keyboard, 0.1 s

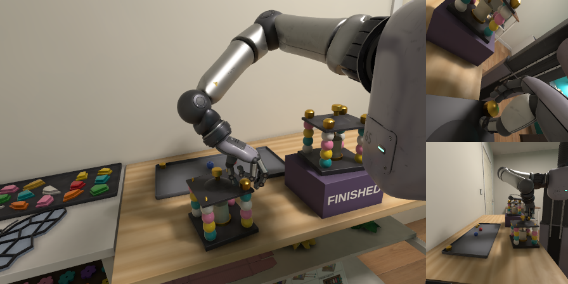R 49 286 481, 0 100 1, 96 0 -28, 35, tips 12 16 104, 20 63 105, 6 64 105, -9 34 54. Base. Camera 1239, -3 36 93, 100 9 0

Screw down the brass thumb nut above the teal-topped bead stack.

> q12 x1
